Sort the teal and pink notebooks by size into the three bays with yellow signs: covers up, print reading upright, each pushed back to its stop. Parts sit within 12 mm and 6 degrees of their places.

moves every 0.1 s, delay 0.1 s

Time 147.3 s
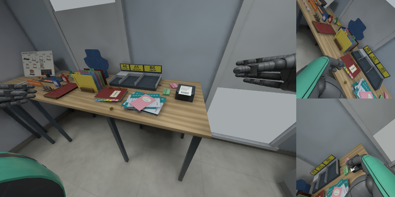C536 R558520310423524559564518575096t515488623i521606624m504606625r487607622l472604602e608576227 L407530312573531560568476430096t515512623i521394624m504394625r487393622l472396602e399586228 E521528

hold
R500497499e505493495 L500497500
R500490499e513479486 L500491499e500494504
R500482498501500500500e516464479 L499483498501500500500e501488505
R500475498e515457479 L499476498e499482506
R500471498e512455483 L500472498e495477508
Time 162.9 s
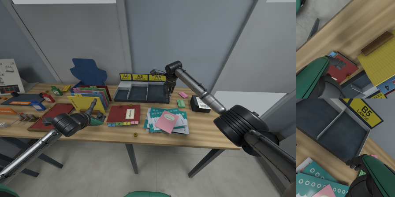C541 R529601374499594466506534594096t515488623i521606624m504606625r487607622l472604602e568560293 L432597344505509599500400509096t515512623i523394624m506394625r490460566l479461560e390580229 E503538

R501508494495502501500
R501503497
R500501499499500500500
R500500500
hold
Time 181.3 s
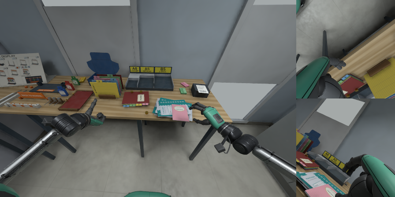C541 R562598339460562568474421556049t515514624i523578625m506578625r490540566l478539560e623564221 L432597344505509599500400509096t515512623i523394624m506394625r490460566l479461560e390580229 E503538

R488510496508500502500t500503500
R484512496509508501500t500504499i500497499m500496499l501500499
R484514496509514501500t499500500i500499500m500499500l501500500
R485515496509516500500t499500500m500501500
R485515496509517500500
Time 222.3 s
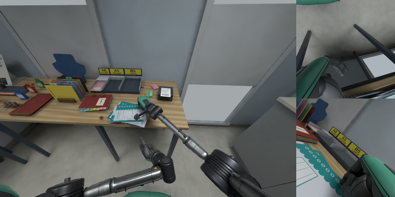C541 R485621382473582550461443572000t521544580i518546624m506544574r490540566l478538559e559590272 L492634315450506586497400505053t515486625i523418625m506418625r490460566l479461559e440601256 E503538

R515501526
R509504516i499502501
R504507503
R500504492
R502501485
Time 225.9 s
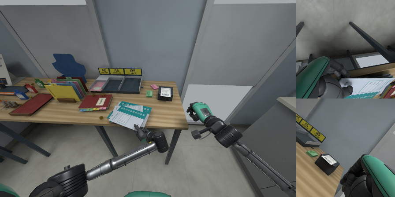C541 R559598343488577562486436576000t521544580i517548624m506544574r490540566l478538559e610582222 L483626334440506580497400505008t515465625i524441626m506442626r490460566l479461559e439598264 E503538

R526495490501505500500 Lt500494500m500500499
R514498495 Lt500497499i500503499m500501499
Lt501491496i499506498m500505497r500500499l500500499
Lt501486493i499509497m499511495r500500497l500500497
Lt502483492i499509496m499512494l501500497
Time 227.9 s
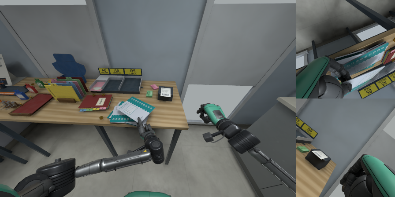C541 R569596339492576564490436576000t521544580i517548624m506544574r490540566l478538559e612578213 L489610337470480593505402481000t516460624i523445624m507446624r490457556l478458551e430594267 E503538

L509492508501519501500
L509491509501519501500
L509491509502520500500
L509491509502520500500
L509491509501519500500
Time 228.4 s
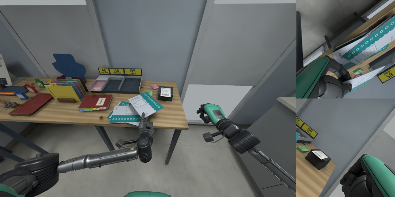C541 R569596339492576564490436576000t521544580i517548624m506544574r490540566l478538559e612578213 L495606341504478597498402478000t516460624i523444624m507446624r490457556l478458551e418588269 E503538

L509491509501519500500
L510492510501519500500
L510492510501520500500
L509491510501520500500
L508491509501519500500
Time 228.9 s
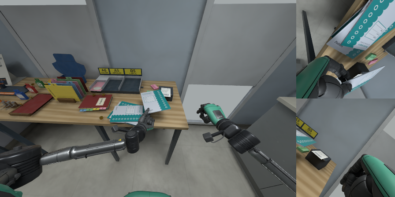C541 R569596339492576564490436576000t521544580i517548624m506544574r490540566l478538559e612578213 L502602346536477590491403479000t516460624i523445624m507446624r490457556l478458551e407580272 E503538

L507493508501515500500
L505495506501511500500
L503497503m499508497
L501499501500502500500
hold
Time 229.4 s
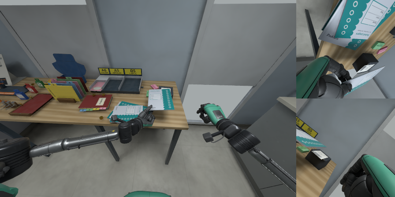C541 R569596339492576564490436576000t521544580i517548624m506544574r490540566l478538559e612578213 L505599349554476581487403480000t516460624i523444624m507445625r490457556l478458551e402573274 E503538

hold
hold
B502504500
B506511500
B510520500
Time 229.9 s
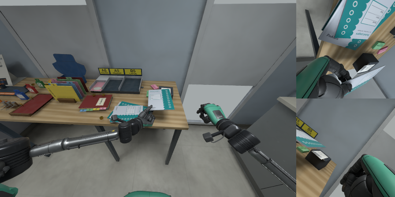C541 R568596339491576564490435576000t521544580i517548624m506544574r490540566l478538559e611578214 L505599349554476581487403480000t516460624i523444624m507446625r490457556l478458551e401573275 E503538

R497499502 B514529500
B517537500
B521543500
B524549500
B526554500
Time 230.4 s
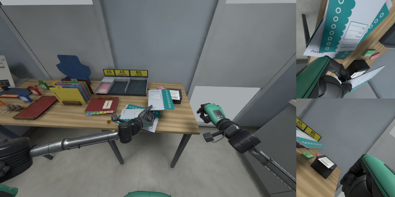C541 R569596339492576564490435576000t521544580i517548624m506544574r490540566l478538559e615578212 L505599349554476581487403480000t516460624i523444624m507446625r490457556l478458551e404573273 E503538

B528558500
B530562501
B532565501
B532566500
Lt499482493i500506498 B532565500
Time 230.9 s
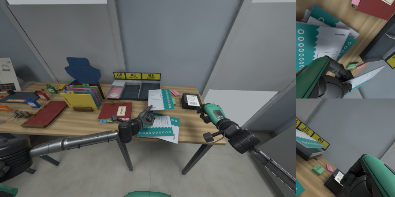C541 R569596339492576564490436576000t521544580i517548624m506544574r490540566l478538559e616578212 L505599349554476581487403480000t516460624i523444624m507446625r490457556l478458551e405572272 E503538

B531565500
B530563501
B529560500
B527555500
B525550500
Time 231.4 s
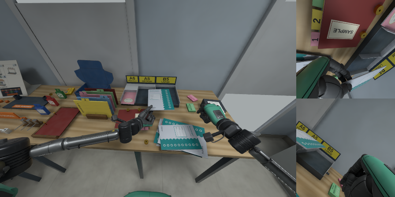C541 R569596339492577564490436576000t521544580i517548624m506544574r490540566l478538559e616578212 L505599349554476581486403480000t516460624i524445624m507445625r490457556l478458551e405572272 E503538

B521544501
B518537500
B514529500
B511521500
B506514500
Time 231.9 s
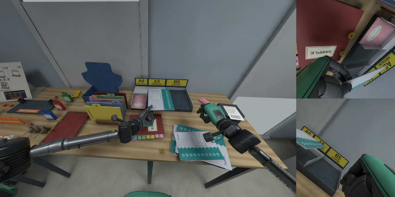C541 R569596339492577564490436576000t521544580i517548624m506544574r490540566l478538559e615578212 L505599349554476581486403480000t516460624i524445624m507445625r490457556l478458551e404572273 E503538

hold
hold
L502498498
hold
hold
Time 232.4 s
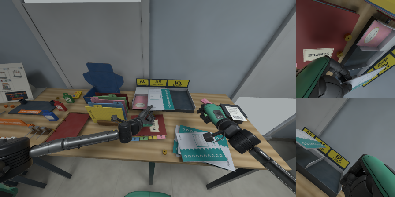C541 R569596339492576564490435576000t521544580i517548624m506544574r490540566l478538559e612578214 L505599349554476581487403480000t516460624i524445624m507445625r490457556l478458551e402572274 E503538

hold
R499500500
hold
hold
Lt500482492i499505498m498509495
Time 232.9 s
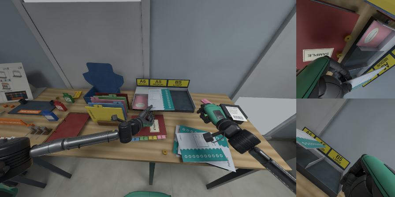C541 R569596339492576564490436576000t521544580i517548624m506544574r490540566l478538559e613578213 L505599349554476581487403480000t516460624i524445624m507445625r490457556l478458551e402572274 E503538

hold
L499499503499500501500
L500498507498500502500m500508496
L500495516495500505500
L500494524491500509500
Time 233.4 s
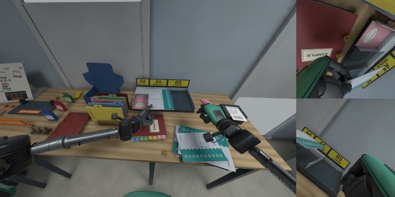C541 R569596339492576564490436576000t521544580i517548624m506544574r490540566l478538559e613578213 L505599351554479581489402482000t515460624i524445624m506446624r490457556l478458551e402571275 E503538

L499492531489501511500
L499492533488501511500
L499494531489501511500
L499499525490501510500
L500506518491501508500
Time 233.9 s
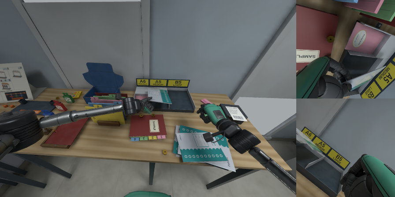C541 R569596339492577564490436576000t521544580i517548624m506544574r490540566l478538559e613578213 L505597366557505582508400501000t515460624i524445624m506445625r490457556l478458551e408559288 E503538

L500511513492501506500
L500510507494503503500
L499506503497505501500
L499501501500506500500
L499499501501507500500
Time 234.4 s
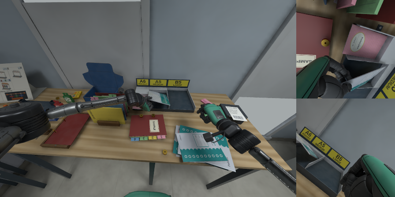C541 R569596339492577564490436576000t521544580i517548624m506544574r490540566l478538559e612578213 L505601371560518578515402511000t515460624i524445624m506445625r490457556l478458551e412554292 E503538

L499499500500507500500
L498500500500507500500
L499500501500506500500t502482493i498506498m499508497
L499500501500506500500
L500502500498504499500
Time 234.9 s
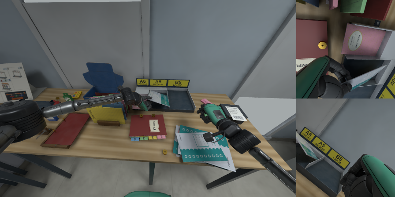C541 R569596339492576564490436576000t521544580i517548624m506544574r490540566l478538559e613578213 L504601372569518570517402509000t515460624i524444624m506445625r490457556l478458551e410553292 E503538

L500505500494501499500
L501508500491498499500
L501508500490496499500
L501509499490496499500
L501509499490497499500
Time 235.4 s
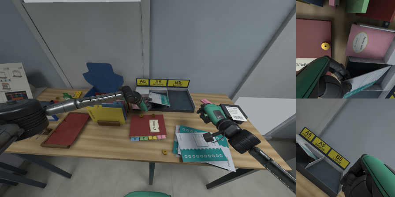C541 R569596339492576564490436576000t521544580i517548624m506544574r490540566l478538559e613578213 L504605372568525569515403521000t515459624i523444625m506445625r490457556l478458551e412552293 E503538

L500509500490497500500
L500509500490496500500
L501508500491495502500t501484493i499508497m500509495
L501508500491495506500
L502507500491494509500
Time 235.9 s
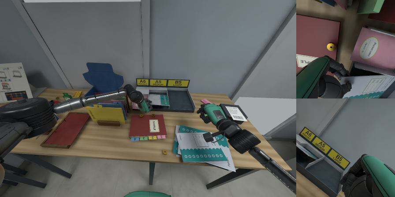C541 R569596339492576564490436576000t521544580i517548624m506544574r490540566l478538559e613578213 L505610371563538568514409539000t516458623i524444625m507445626r490457556l478458551e416553295 E503538

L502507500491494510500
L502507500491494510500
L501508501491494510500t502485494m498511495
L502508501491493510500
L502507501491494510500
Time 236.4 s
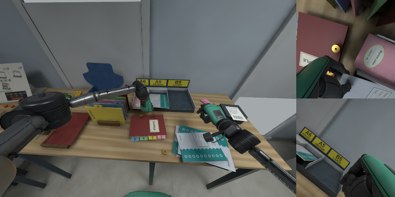C541 R569596339492576564490436576000t521544580i517548624m506544574r490540566l478538559e613578213 L505615372547559566524420555000t515458623i524443625m506444626r490457556l478458551e427551300 E503538

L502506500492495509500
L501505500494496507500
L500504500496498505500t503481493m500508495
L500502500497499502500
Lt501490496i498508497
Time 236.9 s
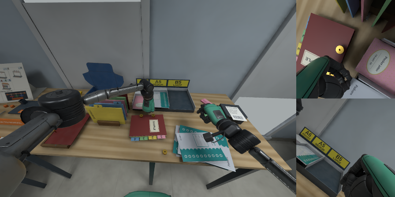C541 R569596339492576564490436576000t521544580i517548624m506544574r490540566l478538559e612578214 L505618371535570562528429565000t516451621i524444625m505449623r490457556l478458551e438550302 E503538

L500499502500500500500t501492497
Lt501492496m500505498
Lt501494497i498506498m500503498r500501501l500500501
L500499502501501501500t500504500i499501499m501497500r500503503l501501503
L500499502502502501500t499514503i500496501m501492502r500502507l501502507
L501500502502503502500t499516503i500495501m501491502r500502508l501502505
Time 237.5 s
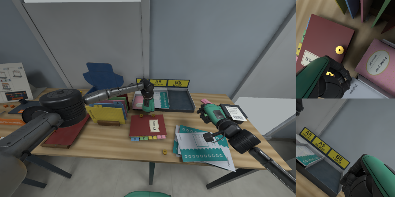C541 R569596339492576564490436576000t521544580i517548624m506544574r490540566l478538559e613578214 L505618371534571561529430565000t516453621i523443625m506447623r490459558l478459553e439550302 E503538

L499500501501503502500i500496500
L497499499501503502500i500498500l500500502
L491499496500502502500r500500502
L485499493499501502500l500500502
L481499491498500502500i500501500
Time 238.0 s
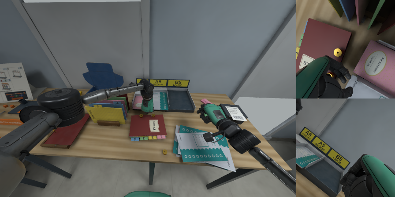C541 R569596339492576564490436576000t521544580i517548624m506544574r490540566l478538559e612578213 L503618370534572561535430563015t515468624i524437626m506439625r490460566l478461558e437549302 E503538

L479499491498500501500
L481500492498500501500
L486500493498500501500
L492500496
hold
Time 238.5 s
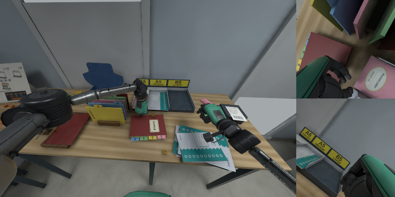C541 R569596339492576564490436576000t521544580i517548624m506544574r490540566l478538559e613578213 L493618366533574559536433565015t515468624i524438626m506439625r490460566l478461559e428549301 E503538

hold
L500498499e500495501
L500492495
L499484490
L499475484501499500500
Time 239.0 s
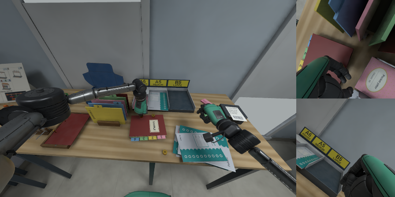C541 R569596339492577564490436576000t521544580i517548624m506544574r490540566l478538559e612578213 L493616365533574558536433565015t515468624i524438626m506439625r490460566l478461559e427547301 E503538

L499468480503498499500
L501473479508497497500
L502483481512495496500
L503491483514494495500
L504493484515494494500
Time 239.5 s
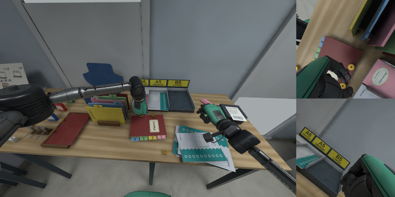C541 R569596339492576564490436576000t521544580i517548624m506544574r490540566l478538559e612578214 L494604356532564569529424557015t515468624i524438626m506439625r490460566l478461559e417543298 E503538

L504495485516494493500
L504494485517493493500
L504494485517493493500
L504495485516493494500
L504495485516493494500
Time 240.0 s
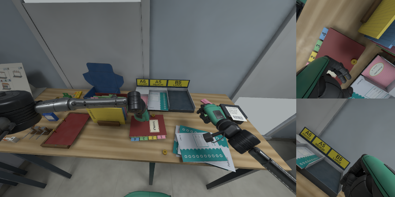C541 R569596339492576564490436576000t521544580i517548624m506544574r490540566l478538559e613578213 L496600349529537588514407535015t515468624i524438626m506439625r490460566l478461559e410545294 E503538

L504494486516493494500e500509498
L504495489513495494500e501507499
L503496492509496496500
L501498496505498498500
hold
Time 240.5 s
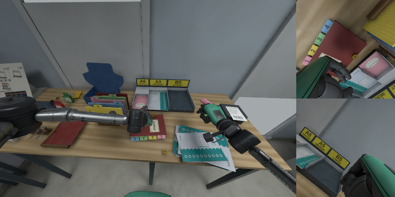C541 R569596339492576564490436576000t521544580i517548624m506544574r490540566l478538559e613578213 L497597343522514597503401514015t515468624i524438626m506439625r490460566l478461559e410550293 E503538

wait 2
L500500500 B499499500
B496495500
B491490500
B486484500
B481479500
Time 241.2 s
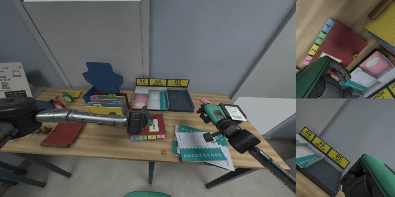C541 R569596339492577564490436576000t521544580i517548624m506544574r490540566l478538559e614578212 L497597343522514596503401514015t515468624i524438626m506439625r490460566l478461559e411550291 E503538

B477474500
B474470499
B471467499
B469465500
B468463500
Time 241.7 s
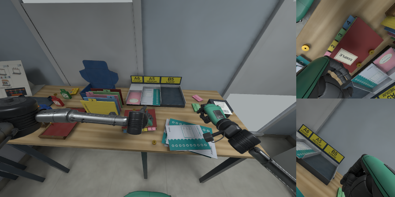C541 R569596339492577564490436576000t521544580i517548624m506544574r490540566l478538559e613578213 L497597343522514596503401514015t515468624i524438626m506439625r490460566l478461559e410550292 E503538

B467462500
B467462499
B467463499
B469465499
B471467500
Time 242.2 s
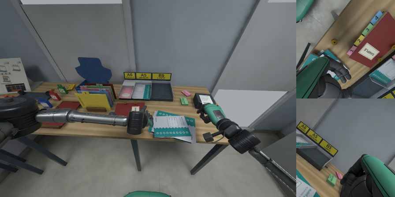C541 R569596339492576564490436576000t521544580i517548624m506544574r490540566l478538559e612578214 L497597343522514597503401514015t515468624i524438626m506439625r490460566l478461559e409550293 E503538

B474471500
B478475500
B482479500
B486484500
B490489500
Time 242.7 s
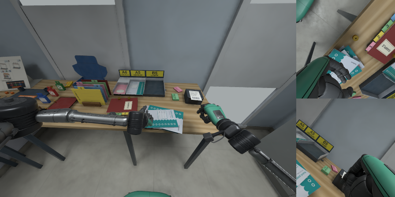C541 R569596339492576564490435576000t521544580i517548624m506544574r490540566l478538559e612578214 L497596343522514597503401513015t515468624i524438626m506439625r490460566l478461559e409550293 E503538

hold
hold
hold
hold
hold
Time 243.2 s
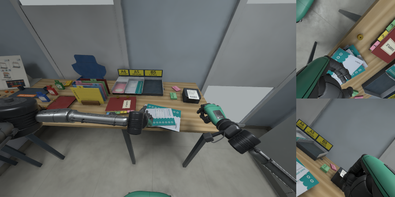C541 R569596339492577564490436576000t521544580i517548624m506544574r490540566l478538559e613578213 L497597343522514597503401514015t515468624i524438626m506439625r490460566l478461559e410550292 E503538

hold
hold
hold
hold
R493502503500499500500 L498504493500502500500t500504500i500496500m500495500
